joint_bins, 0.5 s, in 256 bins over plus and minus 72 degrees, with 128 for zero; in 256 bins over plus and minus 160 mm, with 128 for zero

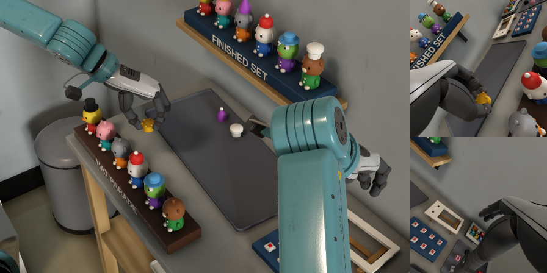R joints 95 54 -59 107 65 -91 46, 570 -274 250, 0 0 -100, 100 0 0, 96, tips 15 -12 123, 21 106 124, 4 106 125. L joints 109 60 -106 124 56 -45 47, 514 177 112, 9 -6 -99, -84 53 -11, 18, tips 15 -29 124, 24 -62 125, 6 -62 125. Torso joints 216. Base. Camera 120 -591 832, 43 61 -66, 82 -57 0

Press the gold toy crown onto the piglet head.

128 128 128 128 128 128 128 255 128 128 128 128 128 128 128 128 128 135 162 127 143 153 129 88 10 128 128 128 128 128 128 128 128 128 128 128 128 128
